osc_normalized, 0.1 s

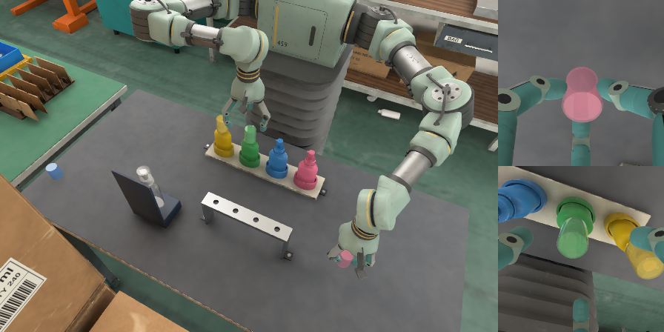R 387 -29 205, 0 0 -100, -20 -98 0, 96, tips 0 -56 147, 49 28 146, -48 28 146. L 596 367 66, 0 0 -100, 71 -70 0, 31, tips 0 25 145, 20 -11 145, -20 -12 146. Base. Camera 1012 274 861, -56 -26 -79, -44 90 1

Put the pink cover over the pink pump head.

[-0.004, -0.034, -0.001, 0.000, 0.000, 0.000, -0.36, 0.000, 0.000, 0.000, 0.000, 0.000, 0.000, 0.000, 0.000, 0.000, -0.098, -0.084, 0.111, 0.000, 0.000, 0.000, 0.77, 0.000, 0.000, 0.000, 0.000, 0.000, 0.000, 0.000, 0.000, 0.000, 0.000, 0.000, 0.000]
